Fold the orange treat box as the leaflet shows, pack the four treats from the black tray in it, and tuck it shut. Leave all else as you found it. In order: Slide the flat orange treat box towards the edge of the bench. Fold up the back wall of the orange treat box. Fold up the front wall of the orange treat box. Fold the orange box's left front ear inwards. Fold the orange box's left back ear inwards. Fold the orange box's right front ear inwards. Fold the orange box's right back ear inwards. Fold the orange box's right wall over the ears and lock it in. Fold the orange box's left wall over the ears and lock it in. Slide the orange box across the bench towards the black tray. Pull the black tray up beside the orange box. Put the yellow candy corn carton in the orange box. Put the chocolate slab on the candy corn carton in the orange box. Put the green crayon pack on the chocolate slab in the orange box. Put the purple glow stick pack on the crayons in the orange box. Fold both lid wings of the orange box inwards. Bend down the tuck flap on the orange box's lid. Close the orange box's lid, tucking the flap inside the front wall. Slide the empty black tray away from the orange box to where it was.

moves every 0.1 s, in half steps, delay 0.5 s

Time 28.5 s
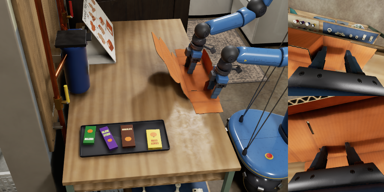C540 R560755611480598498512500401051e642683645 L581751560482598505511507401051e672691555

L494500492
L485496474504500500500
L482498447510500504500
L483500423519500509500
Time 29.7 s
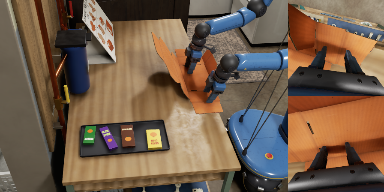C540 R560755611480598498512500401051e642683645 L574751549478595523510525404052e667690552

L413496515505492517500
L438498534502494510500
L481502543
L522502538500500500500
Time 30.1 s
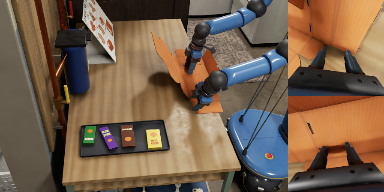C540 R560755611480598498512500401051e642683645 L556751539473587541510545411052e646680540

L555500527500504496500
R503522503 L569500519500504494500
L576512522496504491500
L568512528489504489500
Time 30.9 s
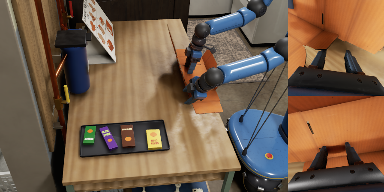C540 R560755611480598498512500401051e642683645 L552748548465583544510549414052e645679542

L486508554461502484500
L477510544475502491500
L479510528488502496500
L488508514
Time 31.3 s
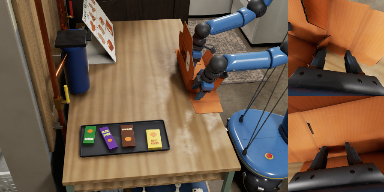C540 R560755611480598498512500401051e642683645 L563750558476594524511528404051e655685550

L505504502499500507500
L522500495498500516500
L547500493498500527500
L567496494496500536500
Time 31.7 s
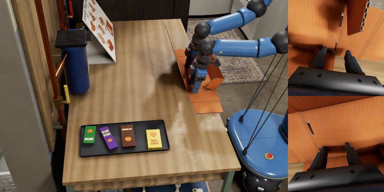C540 R560755611480598498512500401051e642683645 L560751568486599499511501401051e647682560

L564502497497500534500
L544512501498500527500
L506516500498500516500
L471514497
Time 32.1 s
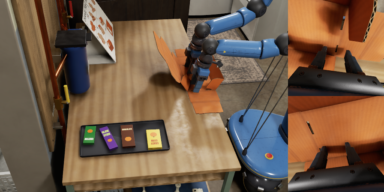C540 R560755611481598498512500401051e642683645 L563751568477597497511500401052e652684560

L457514496499500503500
L464518496500500504500
L479524496
L493526499
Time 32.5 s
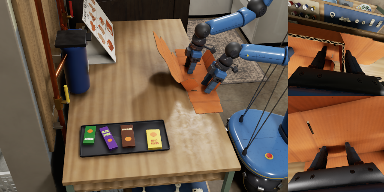C540 R560755611480598498512500401051e642683645 L576752568456590495511500401052e678692558

L502526499
hold
hold
R501512502
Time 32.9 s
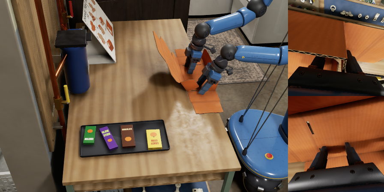C540 R560755611480598498512500401051e642683645 L568753567453588495511500401052e674691558

R502500506499502498500
R505488522
R506480545495502498500 L504522498
R512488575492500497500
R516500600490500498500
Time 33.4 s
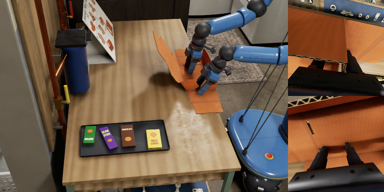C540 R560755611480598498512500401051e642683645 L567754567453588495510500401052e672691558

R518506610490500498500
R520506611490500496500
R525506602490500498500
R537506589493500499500
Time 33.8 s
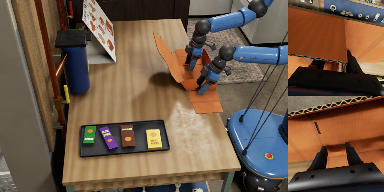C540 R561752616481598496511498401051e645685648 L567754567454588495510500401052e672691558

R562504561497500497500
R584502530
R586502499
R568502476
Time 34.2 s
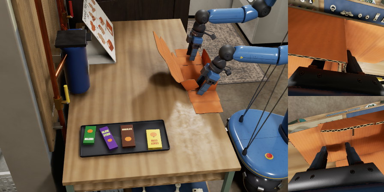C540 R565752639483598488511490401051e654689659 L567754567454588495510500401052e672691558

R527502461
R486500456
R450498464
R432498472502500499500
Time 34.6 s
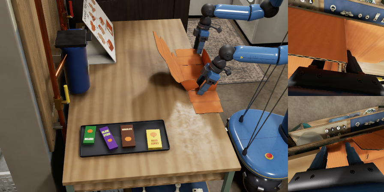C540 R579753653484597484511486402051e668692663 L567754567454588495510500401052e672691558

R434500462504500500500
R446502449508500499500
R464502439514500492500
R481500434516500487500
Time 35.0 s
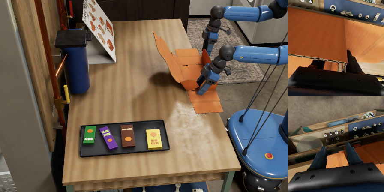C540 R587753646484598485511486402051e675693662 L567754567454588495510500401052e672691558

R502502438514500486500
R518502449510500487500
R521502467505500491500
R515502485
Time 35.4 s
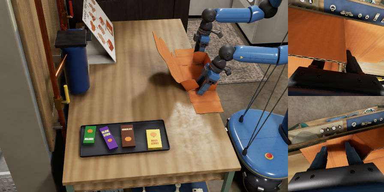C540 R574752637485598488511490401051e661691659 L567754567454588495511500401052e672691558

R500502500498500501500
R484500513498500505500
R471500540491500510500
R467500566483500511500
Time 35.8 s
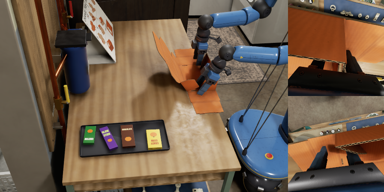C540 R573752624494600499510500401051e651688653 L567754567454588495511500401052e672691558

R463500578472500510500
R455500579463500505500
R439498573461500499500
R423494560462500496500
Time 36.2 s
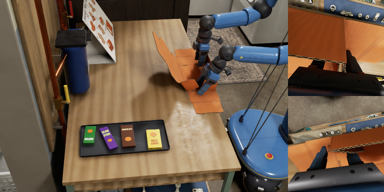C540 R574752624494600499510500401051e652688653 L567754567453588495511500401052e672691558

R410492538468504502500
R400492516476508510500
R394494496483510516500
R398494484486510519500
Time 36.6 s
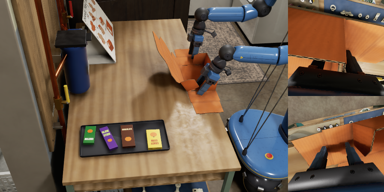C540 R566752640487597478511480403051e652689660 L567754567453588495510500401052e672691558

R423496465491508515500
R451498451496506510500
R496500454
R536500468499498498500
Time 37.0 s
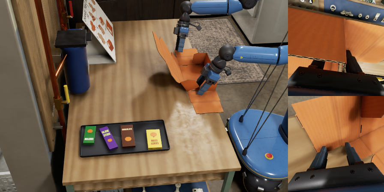C540 R547750649484588455509456411051e634681667 L567754567454588495510500401052e672691558

R564500486500496494500
R576502496501496493500
R580512490510496492500
R570512480518496492500
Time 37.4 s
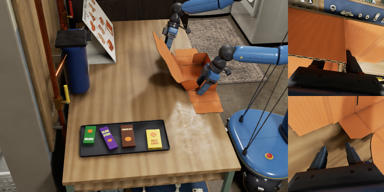C540 R530749643472582450509450414051e620672667 L567754567454588495510500401052e672691558

R556514463534494492500
R544516449548494491500
R525510440554496488500
R510506440551496487500
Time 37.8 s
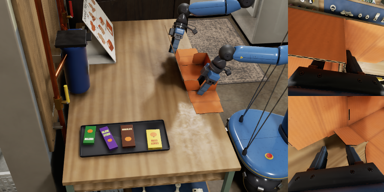C540 R542748640475582449509450414051e634681665 L567754567454588495510500401052e672691558

R495506446536498494500
R486510456521498498500
R486508476511498500500
hold
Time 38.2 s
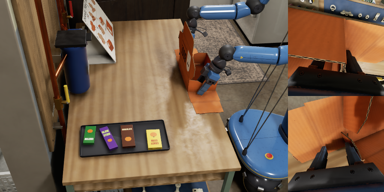C540 R555750633481593470510471405051e645686659 L567754567453588495510500401052e672691558

R505496513
R513490536498502501500
R510486561497506503500
R505482574497512503500
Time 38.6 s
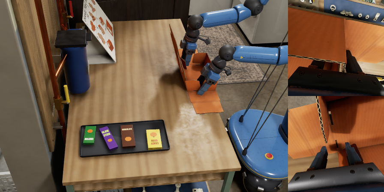C540 R555751621486599497511499401051e638682649 L567754567453588495510500401052e672691558

R501468560494528502500
R500452537492548501500
R499442518491560499500
R500444506492564497500
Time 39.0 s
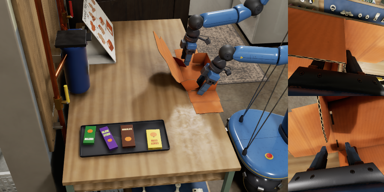C540 R556750624485599498510500401051e640683650 L567754567453588495510500401052e672691558

R501454493493564494500
R500468480492564490500
R499474472492564490500
R500480470494562490500
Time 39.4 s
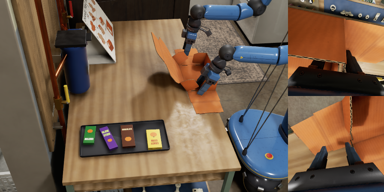C540 R557742637482598497488495401051e645686655 L567754567453588495510500401052e672691558

R500484474494550492500
R499488483495536493500
R499496492497520497500
R498500496
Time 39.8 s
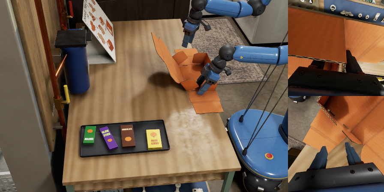C540 R558732636485599499442491419051e643685654 L567754567453588495510500401052e672691558

hold
hold
hold
hold
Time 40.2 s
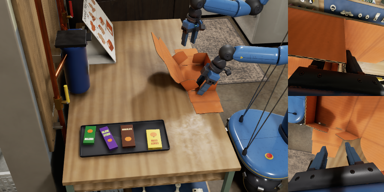C540 R559727630491600499415492448051e639683652 L567754567453588495510500401052e672691558

R496504500
R494504500
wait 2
R497502499
hold
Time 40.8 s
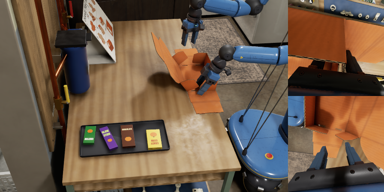C540 R559727630491600499414492450051e640683652 L567754567453588495510500401052e672691558

R493504494499506498500
R484508487499518498500
R471512477498532496500
R460518471498546494500
R461524473498546494500
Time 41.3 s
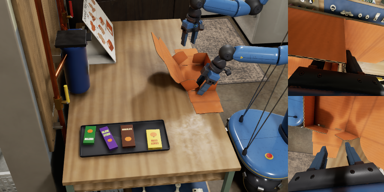C540 R558728630491600499414492450051e639683652 L567754567453588495510500401052e672691558

R472532479498534496500
R491532489499518498500
R514522496498506496500
R529512501500502494500
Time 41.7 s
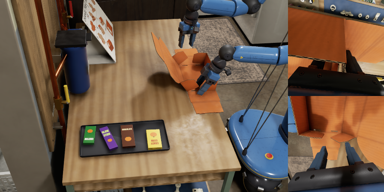C540 R554729626493600499406493467051e635681650 L567754567453588495510500401052e672691558

R536506504502500490500
R541506505501500487500
R538510504500500485500
R530514505501500487500
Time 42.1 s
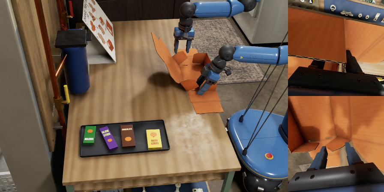C540 R551736623496600500401496488051e628676647 L567754567454588495510500401052e672691558

R519514503
R507514501502498495500
hold
hold
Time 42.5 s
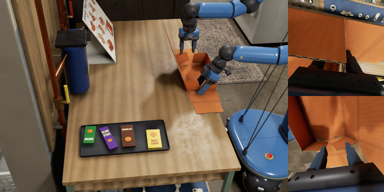C540 R559736624503600500401503489051e632679648 L567754567453588495510500401052e672691558

R498512501 L503518501501500502460
R498514501 L503512503501498502460
L502506506499498503460
L502502506499498503460
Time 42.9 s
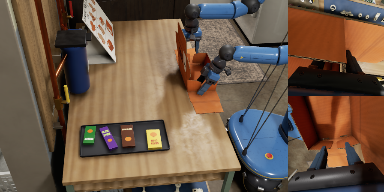C540 R563737624507600501401508489051e634680648 L567754567453588495510500401052e672691558

L499502503499500503465
L498504501
hold
hold
hold
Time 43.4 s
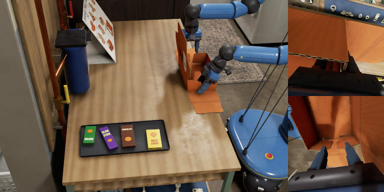C540 R563737624507600501401507489050e634680648 L567754568453588495511500401035e672691559

hold
R501502502
R504490505497496499500
R514480518489486505500
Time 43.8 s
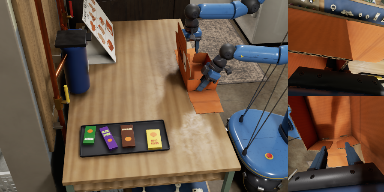C540 R562737624507600501401507488050e634680648 L567753568453588495511500401007e673691559

R531476533481474512500
R545486546474462520500 L504506500
R552498552470454526500 L509508501
R554504556470452526500 L509514501
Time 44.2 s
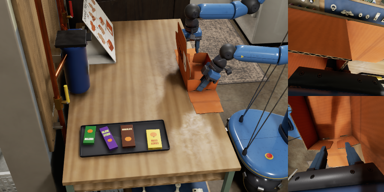C540 R563737624508600501401508488051e634680648 L567753568453588495511500401007e673691559

R554506557470454526500 L507520501
R554508556468454526500 L508524499
R549516551468458528500 L508528499
R541540541471472534500
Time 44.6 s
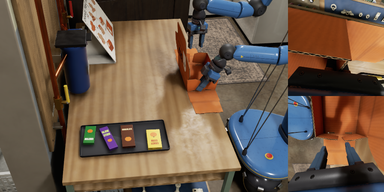C540 R570733632497599486406493466051e646687655 L567753568453588495511500401007e673691559

R533564532471488540500
R527580523469498545500
R524590520468504548500
R519588520471508545500
